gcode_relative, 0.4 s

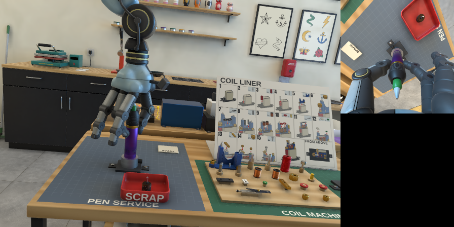R 772 -62 117, 0 0 -100, -85 -52 0, 26, tips 0 -26 175, 30 96 176, 0 24 177, -30 98 176. Base. Camera 579 -751 334, 39 89 -22, 92 -38 11

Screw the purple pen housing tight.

G91 G1 X0.0 Y1.0 Z0.0 A0.0 B0.1 C-3.8 S11.7
